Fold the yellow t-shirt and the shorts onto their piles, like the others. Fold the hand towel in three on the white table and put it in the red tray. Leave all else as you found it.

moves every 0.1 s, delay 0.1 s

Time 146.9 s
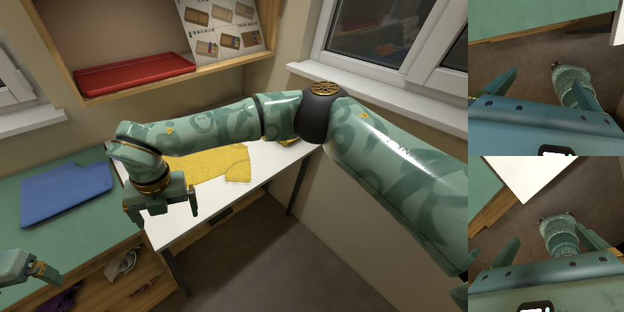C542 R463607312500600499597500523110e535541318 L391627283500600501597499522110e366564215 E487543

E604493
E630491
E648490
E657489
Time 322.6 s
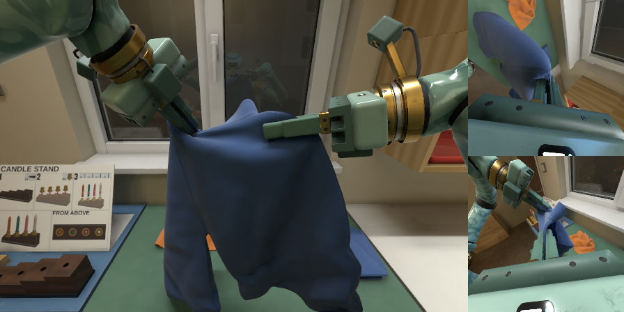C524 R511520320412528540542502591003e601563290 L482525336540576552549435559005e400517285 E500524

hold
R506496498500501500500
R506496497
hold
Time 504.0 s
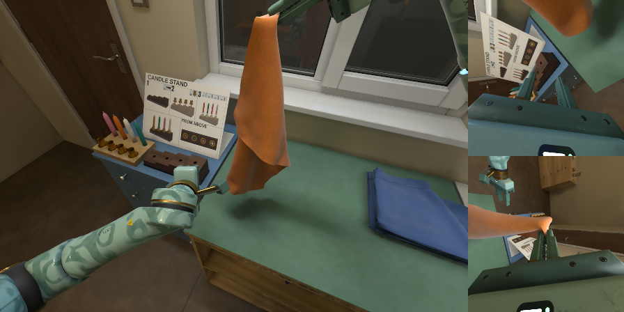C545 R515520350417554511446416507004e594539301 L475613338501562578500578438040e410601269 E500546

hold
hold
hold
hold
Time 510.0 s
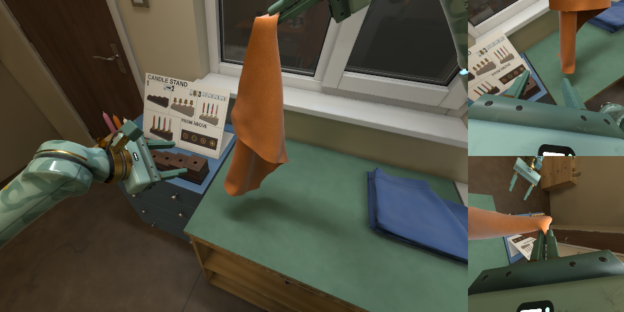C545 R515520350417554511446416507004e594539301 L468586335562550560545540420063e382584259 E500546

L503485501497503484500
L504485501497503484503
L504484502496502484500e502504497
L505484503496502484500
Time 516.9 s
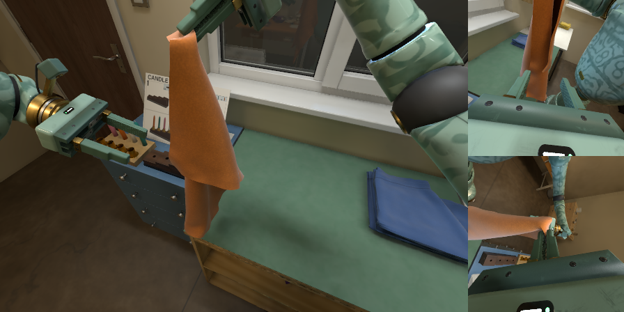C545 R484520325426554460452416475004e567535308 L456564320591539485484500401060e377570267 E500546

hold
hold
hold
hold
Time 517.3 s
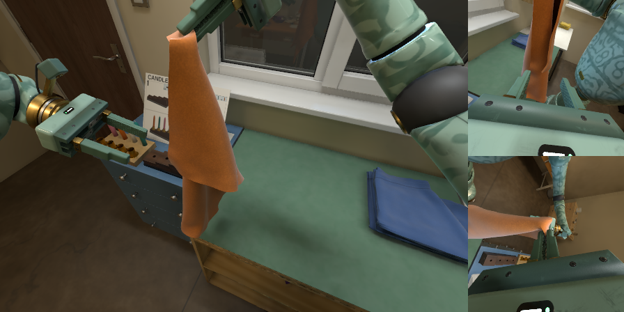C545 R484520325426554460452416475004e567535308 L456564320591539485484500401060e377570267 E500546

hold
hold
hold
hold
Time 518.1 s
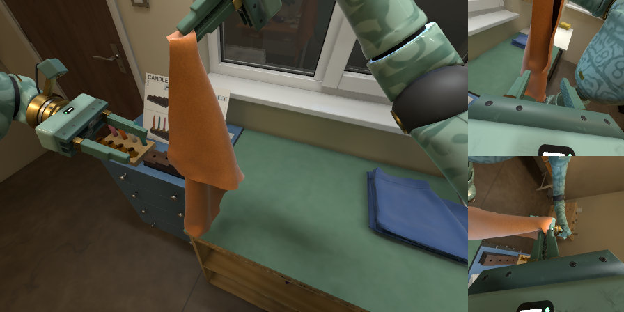C545 R484520325426554460452416475004e567535308 L456564320591539485484500401060e377570267 E500546

hold
hold
hold
hold
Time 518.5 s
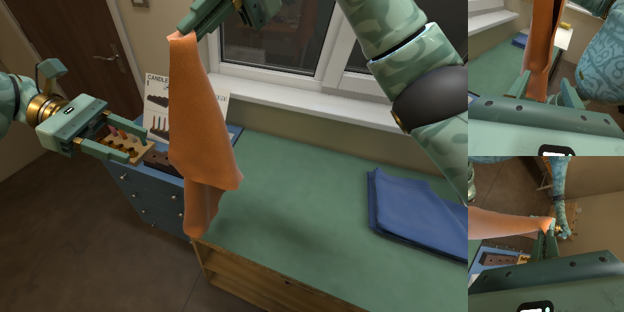C545 R484520325426554460452416475004e567535308 L456564320591539485484500401060e377570267 E500546

hold
hold
L503500498
L506501498500500500496
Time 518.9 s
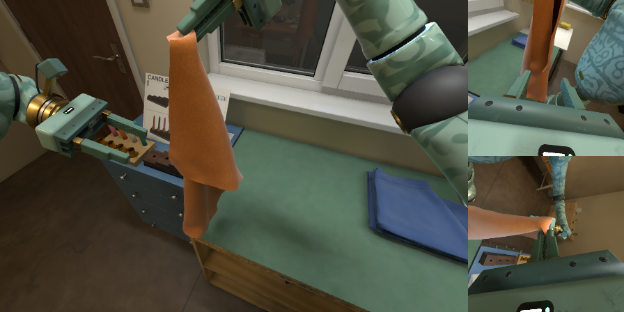C545 R484520325426554460452416475004e567535308 L456564320591539485484500401060e377570267 E500546

L509502497
L511503497500500500497
L514503496
L516504496500500500497
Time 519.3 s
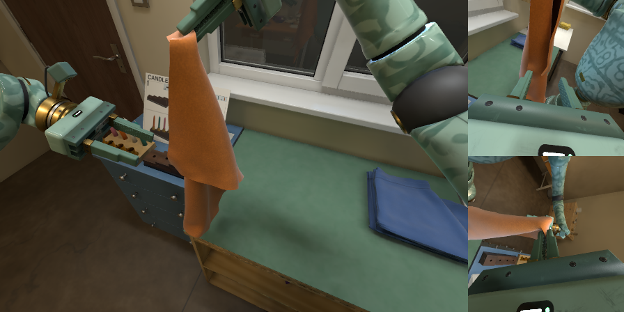C545 R484520325426554460452416475004e567535308 L460565319591538485484500401053e378571267 E500546

L517504495
L516505495
L516505495
L516505495500500500497
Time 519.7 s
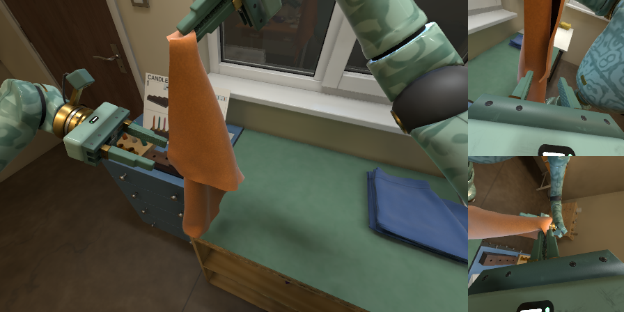C545 R484520325426554460452416475004e567535308 L468568317591538485484500401050e381574269 E500546

L516505496
L516506496
L514506495
L512505496
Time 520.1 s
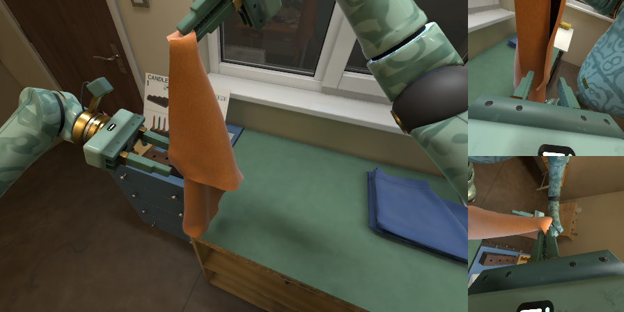C545 R484520325426554460452416475004e567535308 L475570315591539485484500401047e383577270 E500546

L509503497
L506502498
L503501498
hold
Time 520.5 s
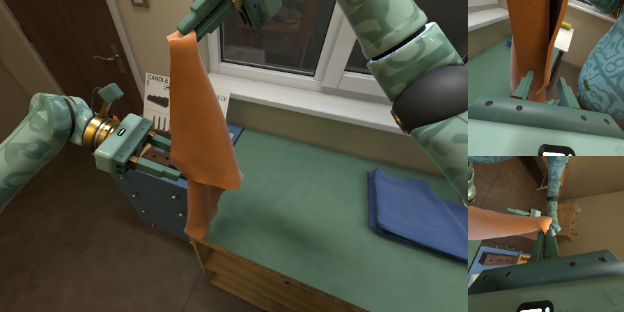C545 R484520325426554460452416475004e567535308 L477571314591538485484500401047e385578271 E500546

hold
hold
hold
hold
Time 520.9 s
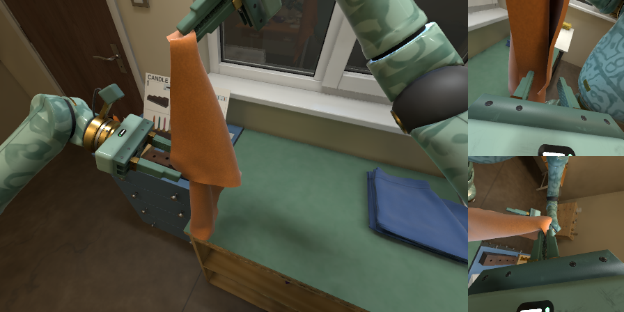C545 R484520325426554460452416475004e567535308 L478571314591538485484500401047e385579271 E500546

hold
hold
L500500500500500500488
hold
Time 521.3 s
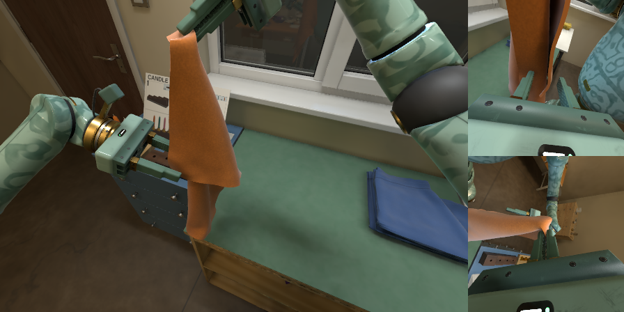C545 R484520325426554460452416475004e567535308 L477572314591538485484500401045e385579271 E500546

hold
hold
L500499499501500500489
hold
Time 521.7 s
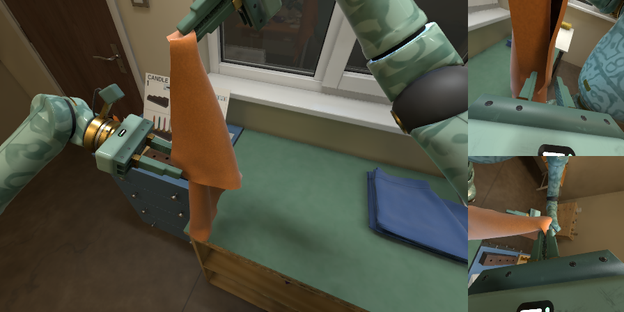C545 R484520325426554460452416475004e567535308 L477572314591538485484500401024e385579270 E500546

hold
L500500499500500500489
hold
hold
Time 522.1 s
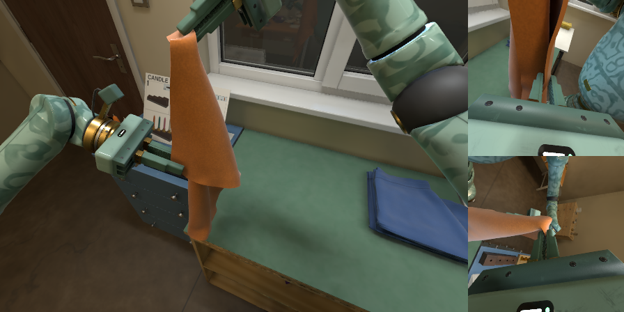C545 R484520325426554460452416475004e567535308 L477572314591539485484500401013e385579270 E500546

L501499500500500500493
L501499500500500500493
hold
hold
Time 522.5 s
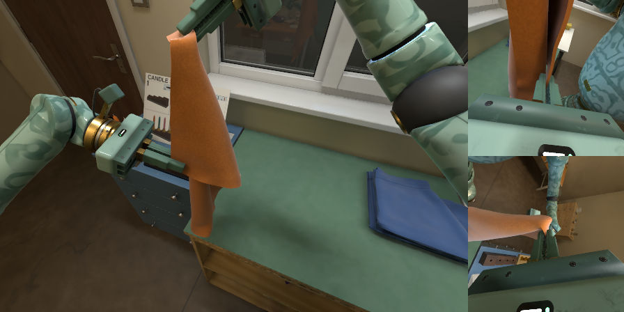C545 R484520325426554460452416475004e567535308 L478572314591539485484500401004e385579271 E500546

hold
hold
hold
hold
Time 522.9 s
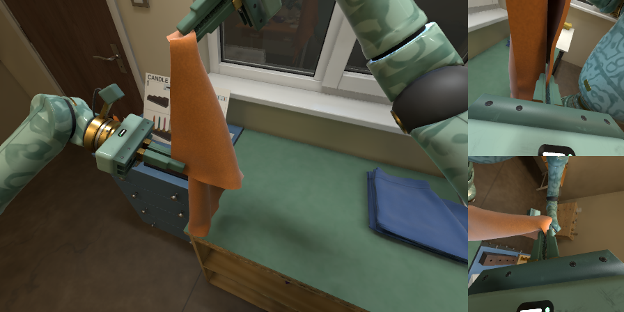C545 R484520325426554460452416475004e567535308 L478571314591538485484500401004e385579271 E500546

hold
hold
hold
hold
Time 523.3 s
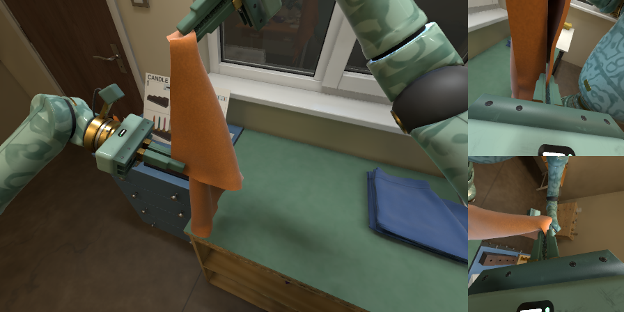C545 R484520325426554460452416475004e567535308 L478572314591538485484500401004e385579271 E500546

hold
hold
hold
hold
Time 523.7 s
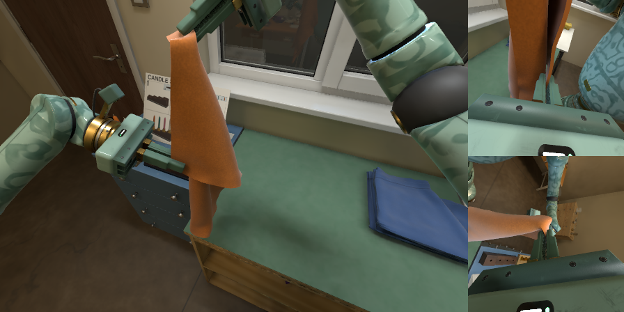C545 R484520325426554460452416475004e567535308 L478572314591538485484500401004e385579271 E500546

hold
hold
hold
hold
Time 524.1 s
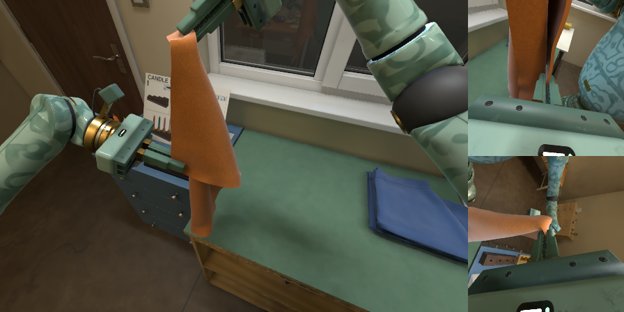C545 R484520325426554460452416475004e567535308 L478572314591538485484500401004e385579271 E500546

hold
hold
hold
hold
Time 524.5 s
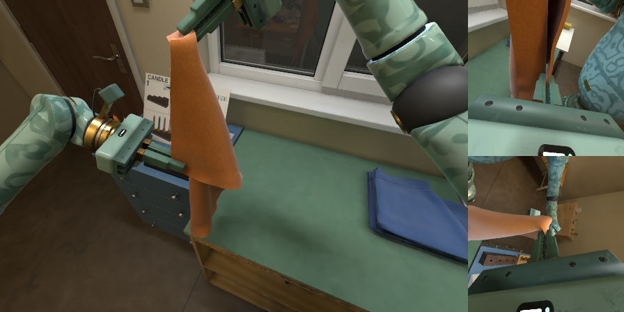C545 R484520325426554460452416475004e567535308 L478572314591538485484500401004e385579271 E500546

hold
hold
hold
hold
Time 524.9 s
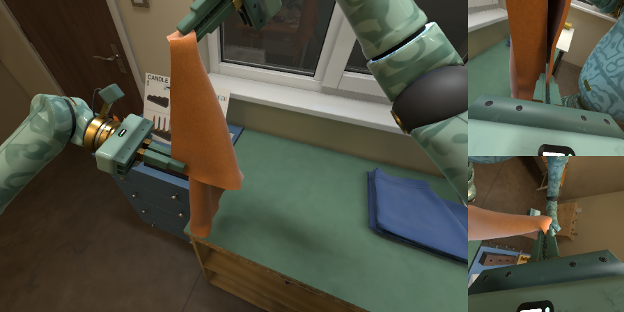C545 R484520325426554460452416475004e567535308 L478572314591538485484500401004e385579271 E500546

hold
hold
hold
hold
hold
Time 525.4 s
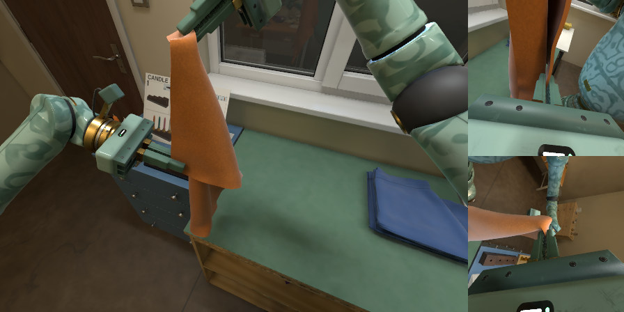C545 R484520325426554460452416475004e567535308 L478572314591538485484500401004e385579271 E500546

hold
hold
hold
hold
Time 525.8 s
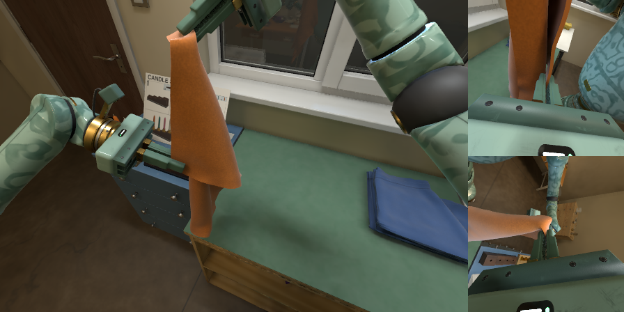C545 R484520325426554460452416475004e567535308 L478571314591538485484500401004e385579271 E500546

hold
hold
hold
hold
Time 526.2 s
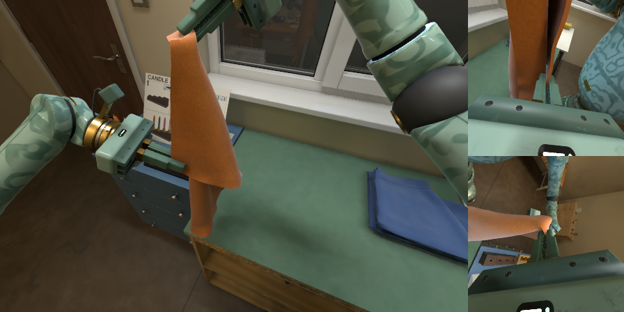C545 R484520325426554460452416475004e567535308 L478572314591538485484500401004e385579271 E500546

hold
hold
hold
hold
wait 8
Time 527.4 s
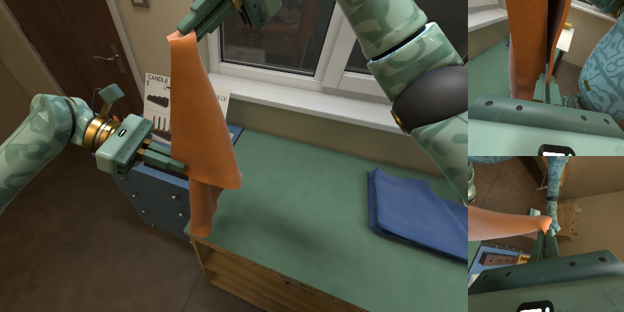C545 R484520325426554460452416475004e567535308 L478571314591538485484500401004e385579271 E500546

hold
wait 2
R502500500500502500500 L498499501501499501500
R503500502500504500500 L496498503502498503500
R506501503501507500500 L494497505503498504500
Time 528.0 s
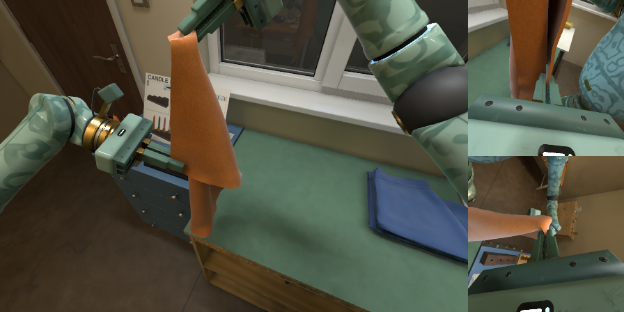C545 R484520325425554462452416477004e568536308 L477571315591540487485502401004e384578271 E500546

R508501504501510499500 L493497507504497505500
R510502506500513499500 L492496509506496506500
R511502507500514500500 L491495511507495507500
R511503508500515500500 L491494511506495507500
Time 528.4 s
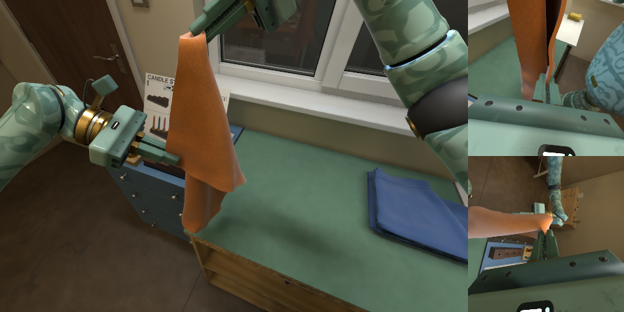C545 R488521328420555477447416485004e575539307 L473570319587549496490508401004e382574271 E500546

R512503508500515499500 L491493511506495507500
R512502508500515499500 L492493510507495507500
R512502508500516499500 L493493510507495508500
R512503507500516499500 L495493510506495508500
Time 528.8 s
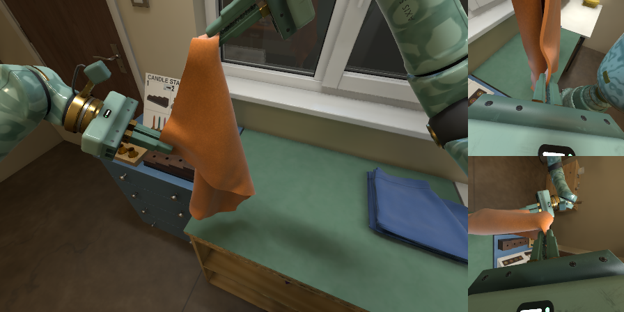C545 R492523331417555493445417496004e582541305 L470567323582556506496516401004e381570272 E500546

R512503507500515499500 L496492509507495507500
R512503508500515499500 L497492509507495507500
R512503508500515499500 L498491508507495508500
R512503508500516500500 L500491508507495508500
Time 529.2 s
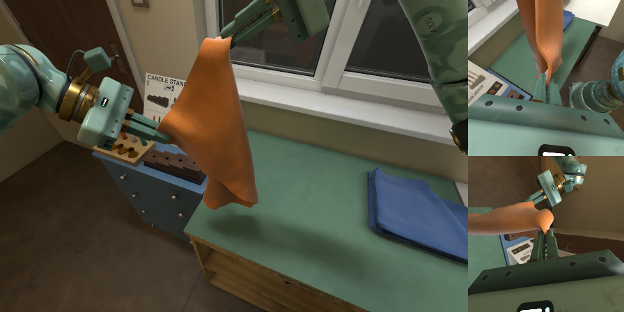C545 R498524335419557514444418510004e591541302 L469564328574565519501527404004e381565276 E500546

R513502508500516500500 L501490508507495507500
R513502508500515500500 L500489508507495508500
R513503508500515500500 L499488508507494508500
R513503508500515500500 L500488508507494508500
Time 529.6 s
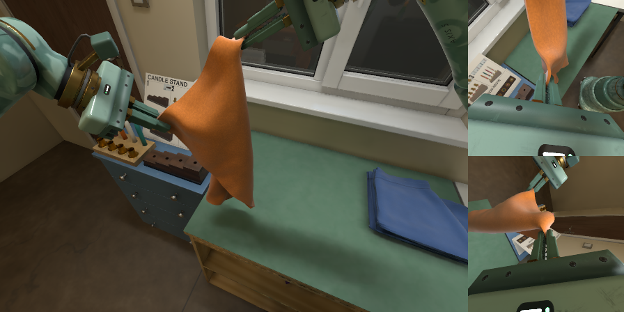C545 R503526338423557530447418521004e595541300 L469560331565570529504535407004e382561279 E500546

R513503507500516500500 L500488508507495508500
R513503507500516500500 L500487508507495508500
R513503507500515500500 L500487508507495508500
R513503506500515500500 L501487508508495508500
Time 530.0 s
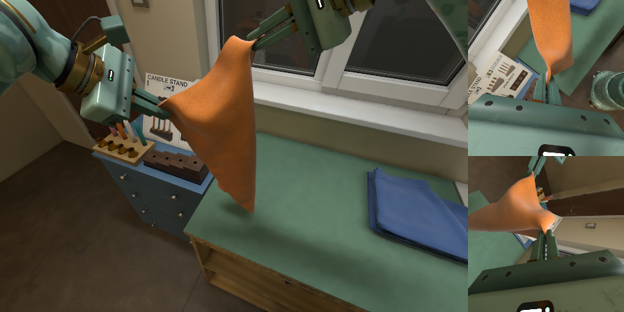C545 R508527342432556547454417532004e600540297 L468555335554573542507546411004e384555284 E500546

R513503506500516499500 L501487508508495508500
R511503505500515500500 L500487507507495507500
R510504504500515500500 L500487507507495507500
R511503504500516500500 L500488507507494508500
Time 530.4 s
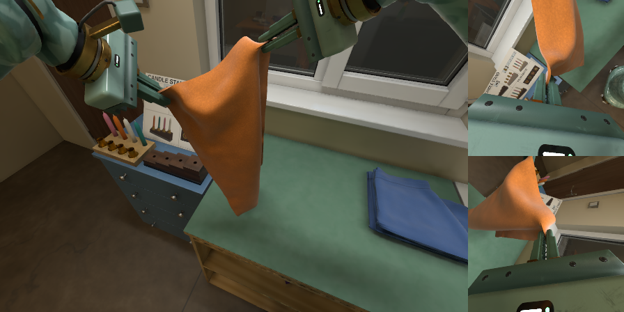C545 R513529345444557561462417542004e603537296 L469550338543573553507556417004e387549288 E500546

R511503503500516500500 L501488507507494508500
R510504502499515500500 L502488507507495508500
R510504502499515500500 L502487507507495508500
R509503502500515499500 L502487506507495507500
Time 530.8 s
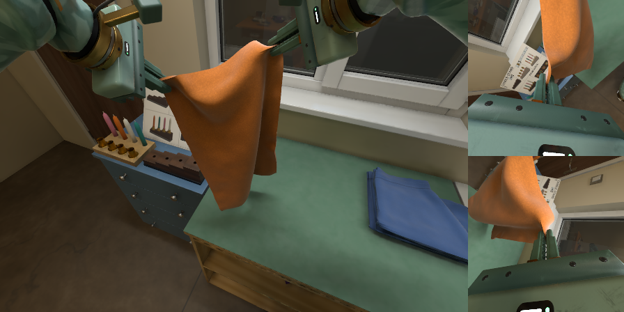C545 R518531346459557571472418550004e603533295 L469545342529572563507565424004e391543292 E500546

R509504502500515499500 L503487506507495507500
R510504502499516500500 L503488506507495508500
R510504501499516500500 L503488505507495508500
R509504500500516500500 L503487505507495508500
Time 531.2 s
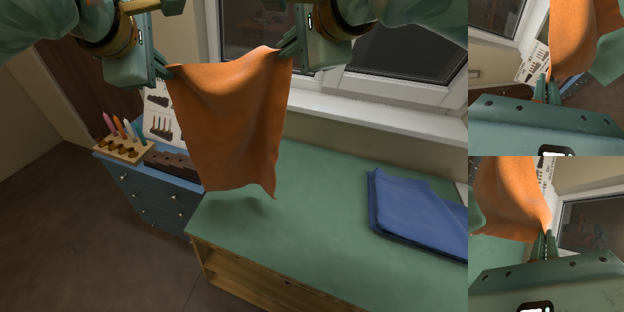C545 R522533347479558579485418556004e601527296 L471539345515566573504574432004e397534297 E500546

R508503500500515500500 L504487505507495507500
R507503499499514500500 L504488504506496507500
R506503499499512500500 L503490503505496506500
R504503499500509500500 L503492502504497504500
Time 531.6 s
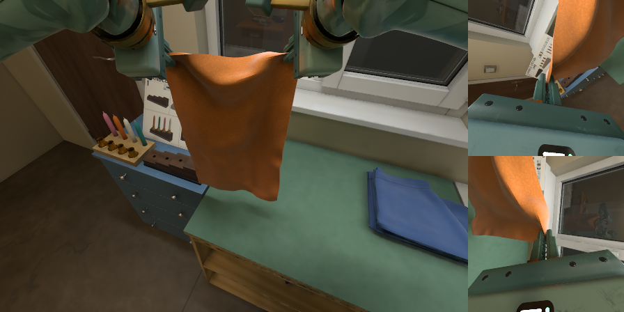C545 R525535347496558581497419558004e598521296 L472534347503561580501580439004e403528299 E500546

R503502499500507500500 L502495502503498503500
R502500499 L501497501502499502500e504499502
Le503503502
hold
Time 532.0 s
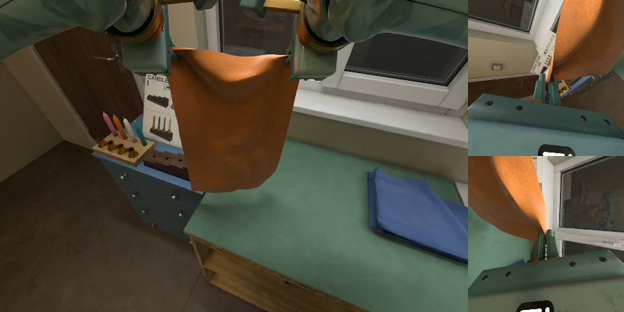C545 R526535347501558581500419558004e597519296 L473533347500558581499581442004e405526300 E500546

hold
hold
hold
hold
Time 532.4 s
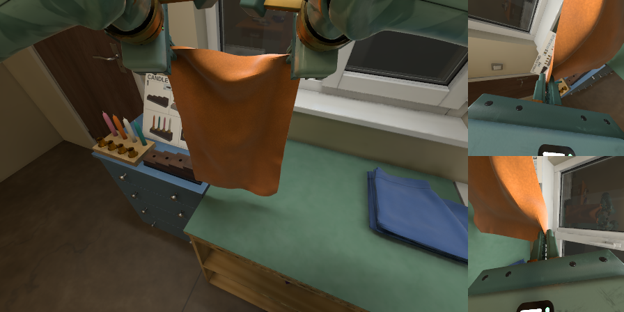C545 R526535347501558581500419558004e597519296 L473533347500558581499581442004e405527300 E500546

hold
hold
hold
hold
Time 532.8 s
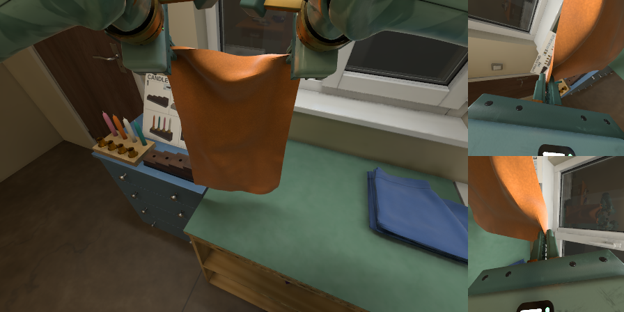C545 R526535347500558581500419558004e597519296 L473533347500558581499581442004e405527300 E500546

hold
hold
hold
hold
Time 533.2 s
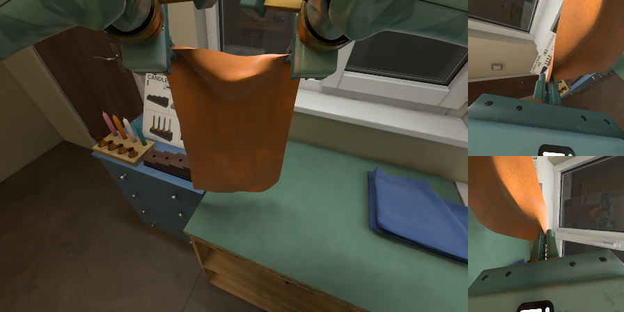C545 R526535347500558581500419558004e597519296 L473533347500558581500581442004e405527300 E500546

hold
hold
hold
hold
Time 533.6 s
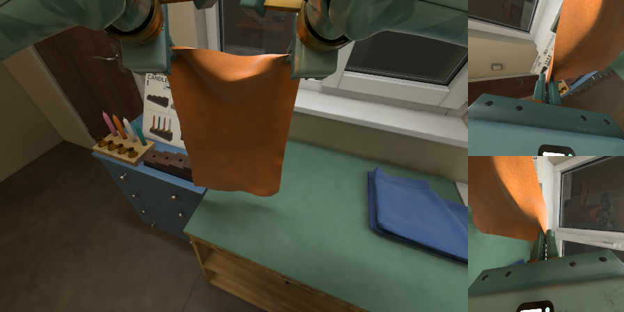C545 R526535347500558581500419558004e597519296 L473533347500558581500581442004e405527300 E500546

hold
hold
hold
hold
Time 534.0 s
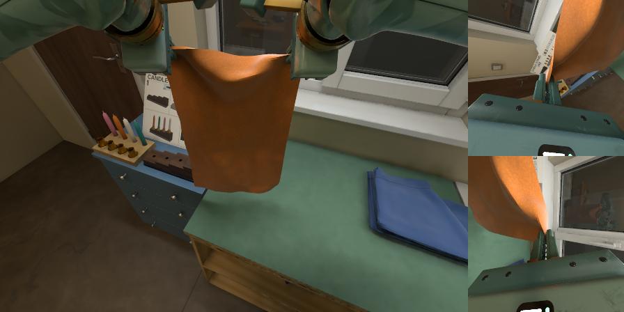C545 R526535347500558581500419558004e597519296 L473533347500558581500581442004e405527300 E500546

hold
hold
hold
hold
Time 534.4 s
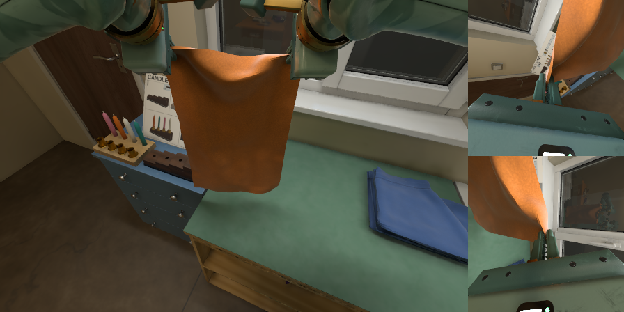C545 R526535347500558581500419558004e597519296 L473533347500558581500581442004e405527300 E500546

hold
hold
hold
hold
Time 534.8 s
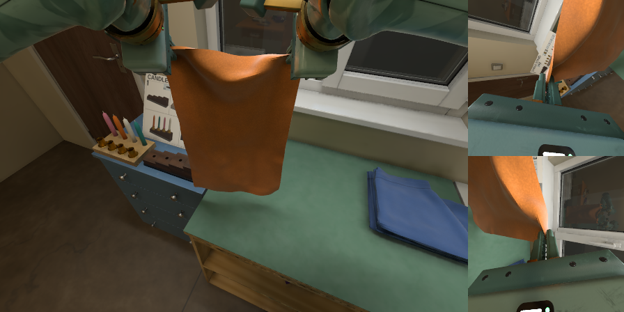C545 R526535347500558581500419558004e597519296 L473533347500558581500581442004e405527300 E500546

hold
hold
hold
hold
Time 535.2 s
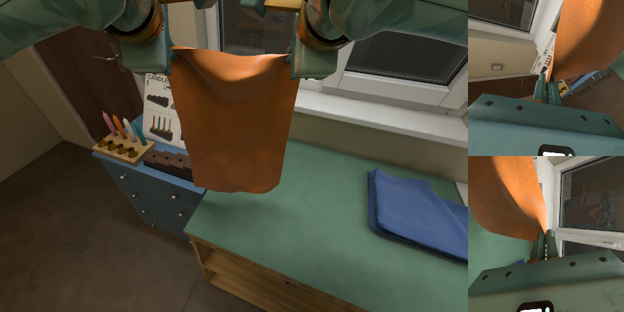C545 R526535347500558581500419558004e597519296 L473533347500558581500581442004e405527300 E500546

hold
hold
hold
hold
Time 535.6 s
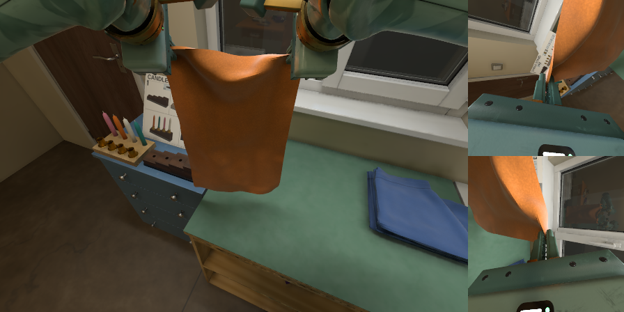C545 R526535347500558581500419558004e597519296 L473533347500558581500581442004e405527300 E500546

hold
hold
hold
hold
R501500499 L499499499
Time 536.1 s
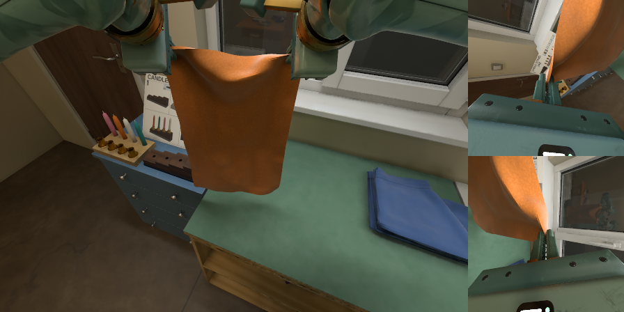C545 R526535347500558581500419558004e597519296 L473533347500558581500581442004e405527300 E500546

R502501499
R503501499 L499499499
R503500500 L498500499
R503500500500501501500
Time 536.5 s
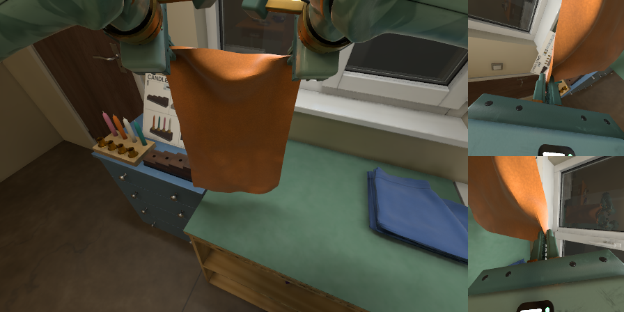C545 R527535347500558581500419558004e597520296 L472533347500558581500581442004e405527300 E500546

R503500499 L498500500
R503501499 L498499500500500499500
R503501499 L498499499
R503500499
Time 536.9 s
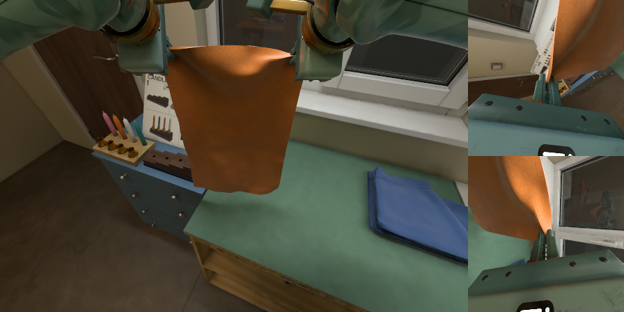C545 R528536347501558581501419558004e598520296 L471533347500558581500581442004e404527299 E500546

R502500499 L499500499
hold
L499499500
hold
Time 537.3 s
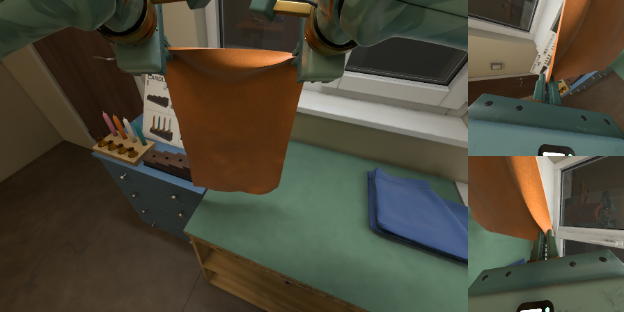C545 R529536347501558581501419558004e599521295 L471533347501558581500581442004e403528299 E500546

hold
hold
B500499499
B498495497
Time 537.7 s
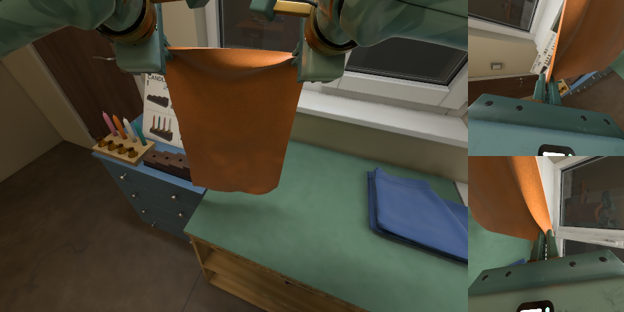C545 R529536347501558581501419558004e599521295 L471533347501558581500581442004e403528299 E500546

B495490494
B492485490
R503499498 B490479487
L502499498 B488474484
